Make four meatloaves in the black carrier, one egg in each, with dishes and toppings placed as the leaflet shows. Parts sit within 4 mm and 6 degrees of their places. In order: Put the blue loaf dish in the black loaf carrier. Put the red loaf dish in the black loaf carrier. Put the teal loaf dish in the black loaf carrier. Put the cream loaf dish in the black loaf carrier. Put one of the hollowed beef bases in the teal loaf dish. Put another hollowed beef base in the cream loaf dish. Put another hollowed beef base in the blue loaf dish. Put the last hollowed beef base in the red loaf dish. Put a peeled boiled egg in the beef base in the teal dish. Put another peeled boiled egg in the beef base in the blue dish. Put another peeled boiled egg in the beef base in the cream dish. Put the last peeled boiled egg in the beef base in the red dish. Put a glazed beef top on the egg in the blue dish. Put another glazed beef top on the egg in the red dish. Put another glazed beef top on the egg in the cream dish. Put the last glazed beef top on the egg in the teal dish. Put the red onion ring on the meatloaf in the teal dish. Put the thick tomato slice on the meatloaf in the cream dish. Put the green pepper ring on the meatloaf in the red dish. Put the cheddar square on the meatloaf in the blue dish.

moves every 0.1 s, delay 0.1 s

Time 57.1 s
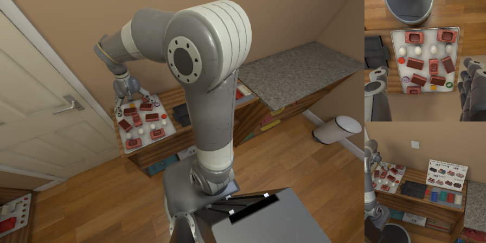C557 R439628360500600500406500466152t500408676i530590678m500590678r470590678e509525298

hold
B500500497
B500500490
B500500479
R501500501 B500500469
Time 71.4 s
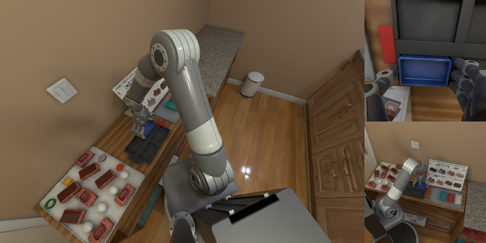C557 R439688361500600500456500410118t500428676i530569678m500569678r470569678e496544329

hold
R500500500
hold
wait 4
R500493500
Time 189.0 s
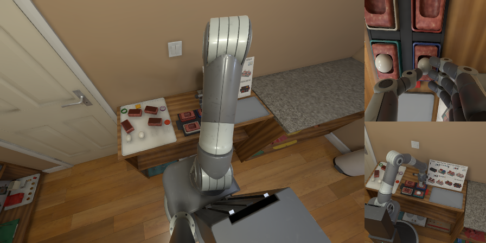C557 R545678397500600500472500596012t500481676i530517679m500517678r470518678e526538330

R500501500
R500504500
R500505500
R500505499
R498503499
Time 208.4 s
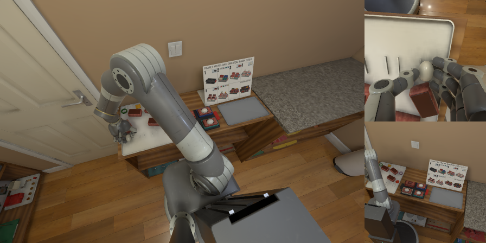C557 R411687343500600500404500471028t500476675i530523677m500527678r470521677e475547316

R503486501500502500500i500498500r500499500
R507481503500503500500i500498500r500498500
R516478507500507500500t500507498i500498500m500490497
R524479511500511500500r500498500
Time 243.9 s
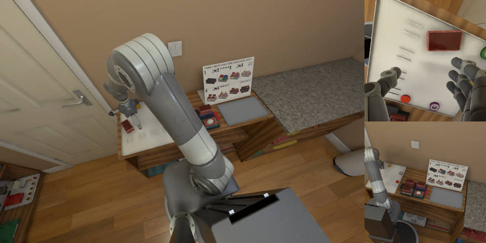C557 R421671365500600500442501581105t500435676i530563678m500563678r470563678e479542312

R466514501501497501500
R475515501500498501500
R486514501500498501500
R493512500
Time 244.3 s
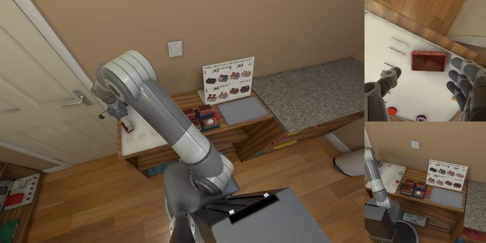C557 R405677365501600500438501578105t500435676i530563678m500563678r470563678e468552315

R498506499
R500501500
hold
hold
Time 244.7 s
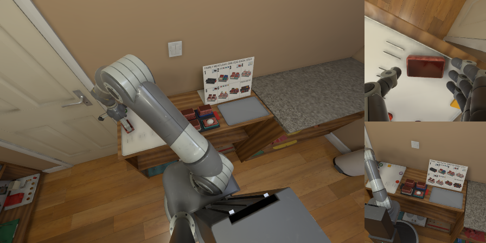C557 R403680365501600500437501577105t500435676i530563678m500563678r470563678e467554316

R500505500t500499500i500501500m500501500r500501500
R500510500
R500513500
R500514500r500501500
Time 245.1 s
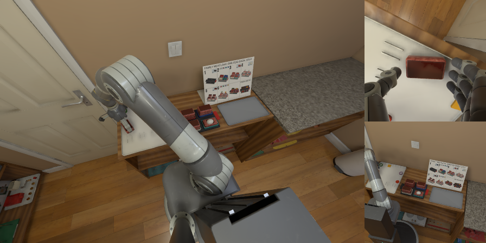C557 R403682365500600500437500577105t500435676i530564678m500563678r470563678e466555316

R500512500
R500507501
R500503501
R501501500
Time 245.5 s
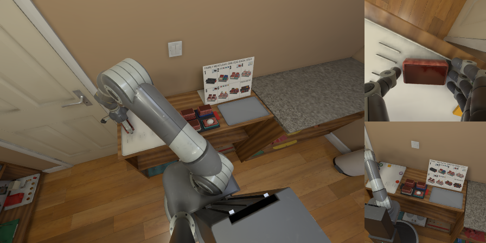C557 R403687365501600500437500577106t500434676i530564678m500563678r470564678e464557318

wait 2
Rt500504500i500496500m500497500r500496500
Rt500505500i500495500m500496500
Ri500495500r500495500
Ri500495500m500496500r500495500
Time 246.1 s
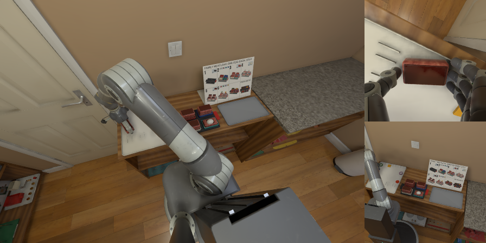C557 R403688365500600500437500577102t500436676i530561678m500562678r470562678e464558318

Ri500495500m500496500r500495500
Rt500502500i500495500m500496500r500495500
Rt500503500i500495500m500496500r500495500
Rt500499500i500501500m500496500r500495500
Ri500501500m500496500r500501500
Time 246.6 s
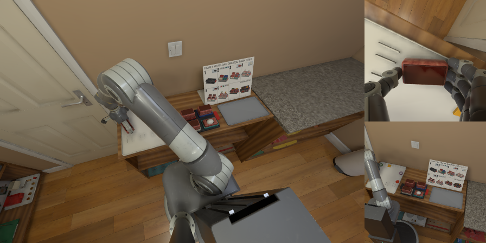C557 R403688365500600500437500577095t500439676i530556678m500556678r470555678e464558318

Rt500503500i500499500m500500499r500499500
Rt500507500i500496500m500499500r500499500
Rt500510500i500495500m500498500r500496500
R500499500m500497500
R500494500t500509500i500494500m500495500r500494500
R500487500
R503479500i500494500m500495500
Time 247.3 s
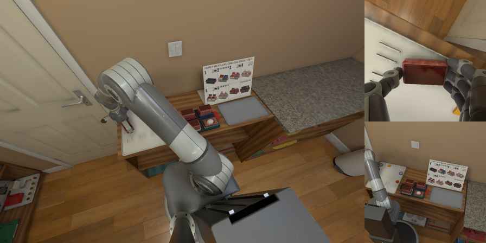C557 R403686365500600500437500577091t500441676i530555678m500555678r470555678e465557317

R508474500500499500500
R519473501500496500500
R530473502500493500500
R542476503500490500500
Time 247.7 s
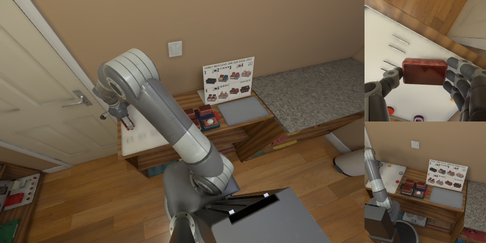C557 R409675365500600500433500575091t500441676i530554678m500555678r470554678e471550315

R549480502500489500500
R552484502499488500500
R553487502499488499500
R554490503499488499500
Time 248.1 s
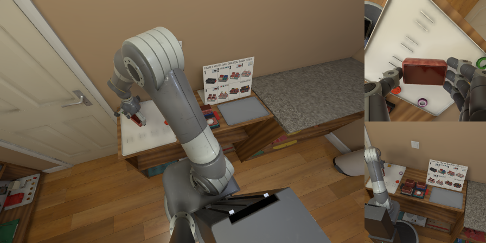C557 R431667366499600501421499562090t500441676i530554678m500555678r470554678e486538312

R554491503500488499500
R554492503500488499500
R554494502499488499500
R554495503499488499500
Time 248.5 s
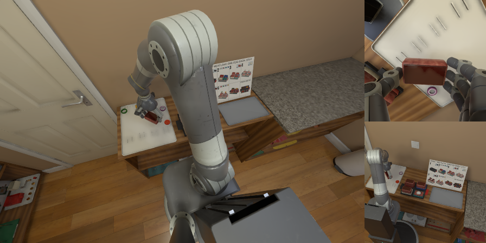C557 R455663367499600501411499545090t500441676i530554678m500554678r470554678e500531308

R555496503500488499500
R555497503500488499500
R554498503500488499500
R555499503500488499500
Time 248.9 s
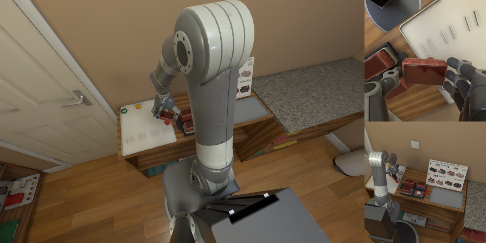C557 R479662369499600500404499527090t500441676i530554678m500554678r470554678e511527304

R555500502499488499500
R554500502499488499500
R554501503500488499500
R555502503500487499500
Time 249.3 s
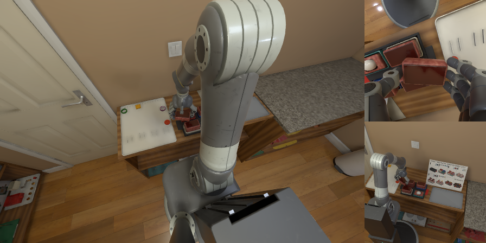C557 R504662369499600500400499508090t500441676i530554678m500554678r470554678e519525300

R554504502500487499500
R554506503500488499500
R553507503500488499500
R549508503500489499500
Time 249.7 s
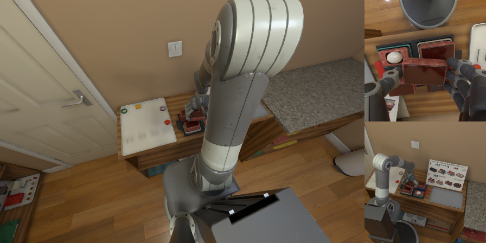C557 R528664370499600500401499489090t500441676i530554678m500554678r470554678e525525301

R544509502500491499500
R535511501500492499500e506504513
R526512501501494499500
R516512501501496499500
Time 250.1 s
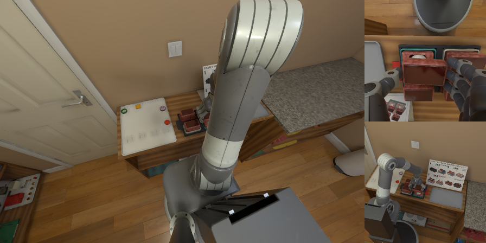C557 R546669371500600500403500475090t500441676i530554678m500554678r470554678e530526306

R509510500
R504506500
R501501500500500500500
hold
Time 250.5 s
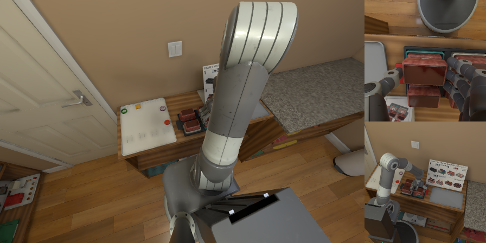C557 R550673371500600500404500472090t500441676i530554678m500554678r470554678e532528310

hold
R499503500
R499508500
R500511500
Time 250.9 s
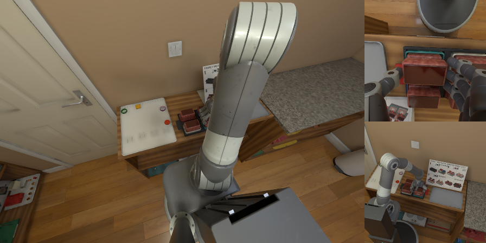C557 R550674371500600500404500472090t500441676i530554678m500554678r470554678e532528311

R500511500
R500508500
R500505500
hold
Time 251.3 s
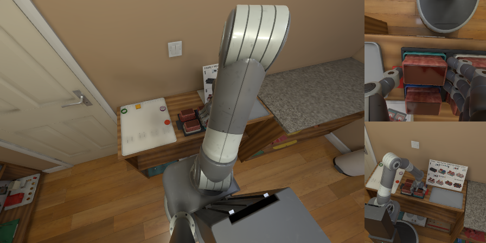C557 R550679371500600500404500472090t500441676i530554678m500554678r470554678e532530315

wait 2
Rt500506500i500496500m500497500r500497500
Rt500502500i500499500m500499500r500499500
Rt500499500i500501500m500501500r500501500
Rt500498500i500502500m500502500r500502500
Rt500497500i500504500m500504500r500504500
Rt500496500i500505500m500505500r500505500
Rt500493500i500508500m500507500r500508500
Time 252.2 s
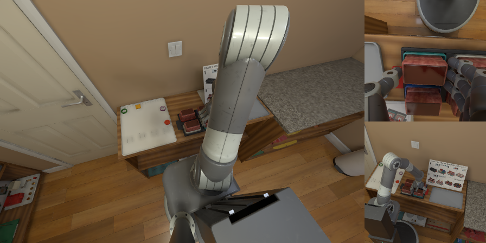C557 R550679371500600500404500472096t500438676i530557678m500557678r470557678e532530315

R500499499t500495500m500506500
R500493499t500498500
R500485500
R500482500
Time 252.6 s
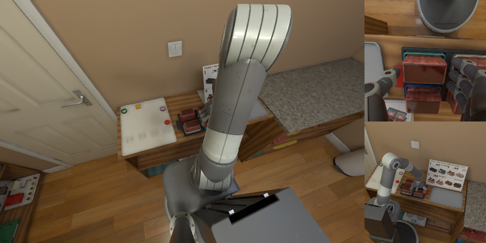C557 R550676371500600500404500472106t500434676i530564678m500563678r470563678e532530314

R500484500
R500490500
hold
hold
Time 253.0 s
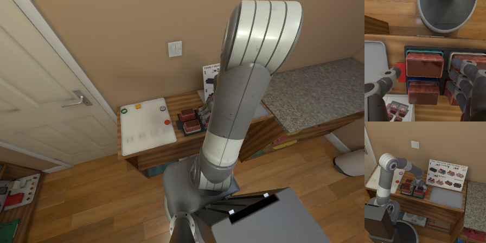C557 R550671371500600500404500472106t500434676i530564678m500564678r470564678e532527309

hold
Rt500498500i500504500m500502500r500504500
Rt500492501i500519499m500508501r500520499
Rt500486502i500537493m500517501r500537494
Rt500478501i500549484m500519501r500549484
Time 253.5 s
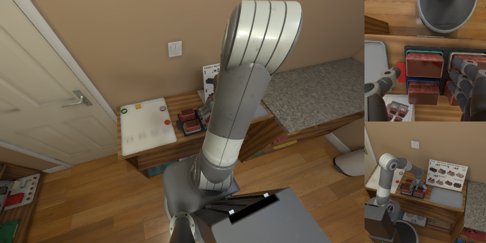C557 R550671371500600500404500472110t500432676i530569678m500566679r470569679e532527309

Rt500480499i500540482m500519499r500542480
Rt500485498i500526484
Rt500493498i500512491r500511491
hold
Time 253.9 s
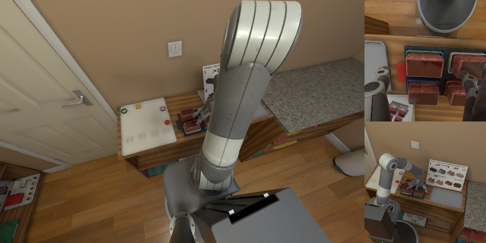C557 R550671371500600500404500472152t500410677i530619661m500589678r470621660e532527309

hold
R497495502500498500500t500508500m500491500
R492489504500497500500t500512500m500488500
R483487507500494500500m500489500
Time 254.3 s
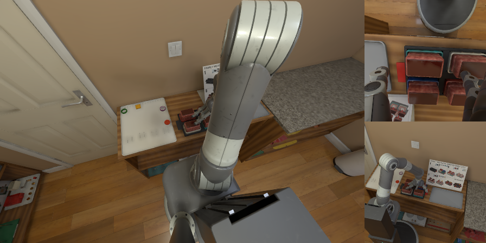C557 R549670371500600500404500471152t500409676i530625657m500589679r470620661e531527308

R475488510500491500500t500509499m500490499
R468490513500489500500t500507499m500489499
R461493515500487500500t500507500m500489500
R460495517500486500500t500507500m500488500
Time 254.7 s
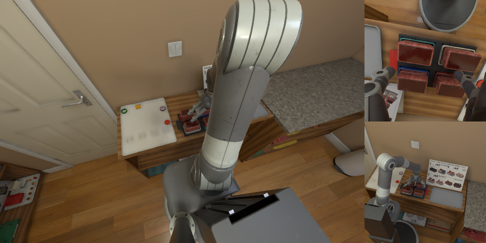C557 R539665376500600500409500459128t500422676i530625657m500573678r470620661e529526306

R459497517500486500500t500507500m500488500
R459499517500486500500t500507500m500488500
R459500516500486500500t500508499m500488500
R459501517500486501500t500508499m500488500
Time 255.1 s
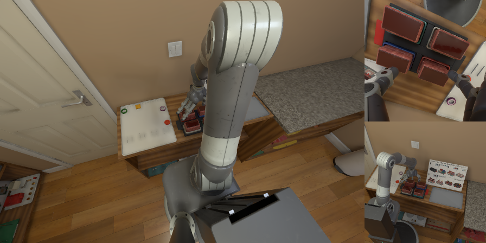C557 R521663383501600500420500440106t500430676i530625657m500559678r470620661e524528310

R459503516500486501500t500509500m500488496
R460505516500486500500t500509500m500488490
R460506517500486500500t500510500m500492491
R460507517501487501500t500510500m500495493
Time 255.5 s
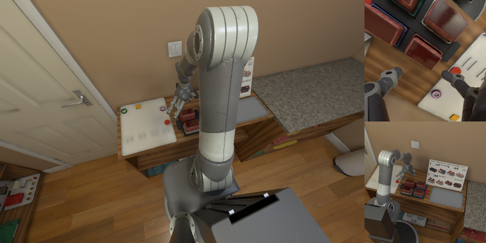C557 R502664391501600500435500424082t500439676i530625657m500543674r470620661e519532318

R460509516501487501500t500510500m500496493
R461511515500486501500t500511494
R461513516500486500500t500512489e482517520
R462516516501487500500t500511487e480518520
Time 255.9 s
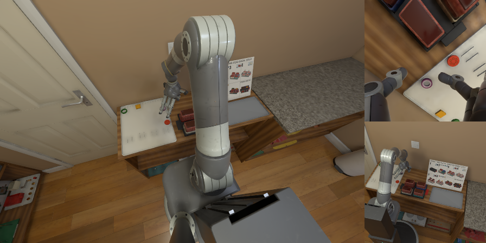C557 R484668398500600499453499412063t500450675i530625657m500536664r470620661e514538327

R463519515501488501500t500505499i500499501m500497499r500503497
R467524513501489501500t500497503i500499500m500501500r500504496
R471528512501490501500t500500498i500500499m500501500
R479528509501493500500t500502497i500500499m500499500
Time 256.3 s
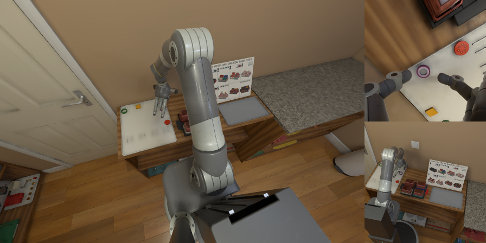C557 R468677405500600499470499405052t500459668i530624658m500535663r470620662e505547337

R487526505501495500500t500503498i500498502m500495499r500503497
R494521502t500501496i500501500m500501500r500505495
R498514501t500501496m500502500r500503497
R500507500t500500496r500506494
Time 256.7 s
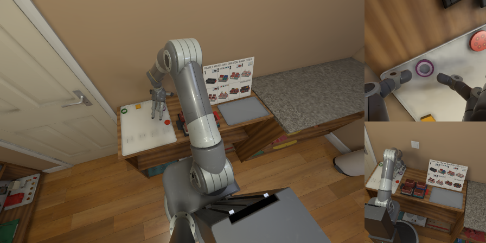C557 R461689408501600500478500402049t500461665i530623658m500533662r470619662e501556344

hold
hold
R501503500
R501507500
